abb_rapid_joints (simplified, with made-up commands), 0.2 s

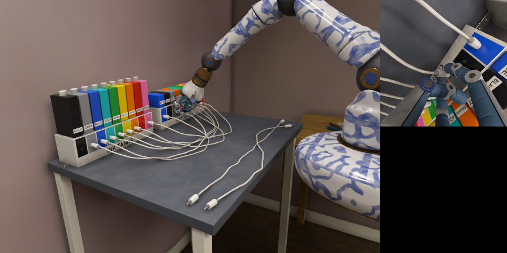R joints 25 48 26 87 -35 17 13, 724 -62 56, 56 4 -83, 82 7 56, 20, tips 0 29 108, 12 3 148, -12 2 148. Torso joints 536. Base. Camera 36 803 352, 57 -76 -31, -81 -59 -4
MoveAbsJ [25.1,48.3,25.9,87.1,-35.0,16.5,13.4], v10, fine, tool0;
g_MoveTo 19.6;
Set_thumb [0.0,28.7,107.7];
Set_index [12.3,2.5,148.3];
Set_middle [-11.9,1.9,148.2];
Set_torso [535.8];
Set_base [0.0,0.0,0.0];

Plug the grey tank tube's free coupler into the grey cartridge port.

MoveAbsJ [25.9,49.9,27.6,84.5,-34.7,18.6,11.6], v60, fine, tool0;
g_MoveTo 4.6;
Set_thumb [0.0,29.2,108.1];
Set_index [0.4,1.2,143.6];
Set_middle [-0.1,1.0,143.2];
Set_base [-0.1,0.0,0.0];
